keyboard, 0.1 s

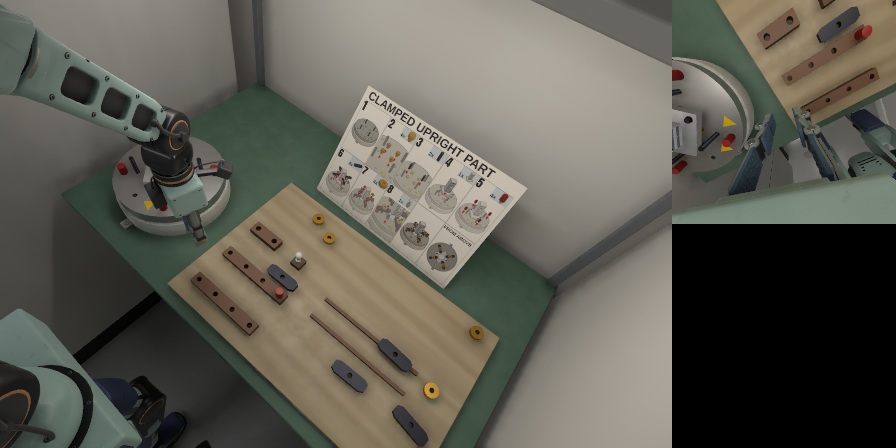R -208 690 417, 0 100 0, 57 0 -82, 33. Base. Camera 821, 10 83 55, 99 -12 0

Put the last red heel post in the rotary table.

> d24 f2 s11
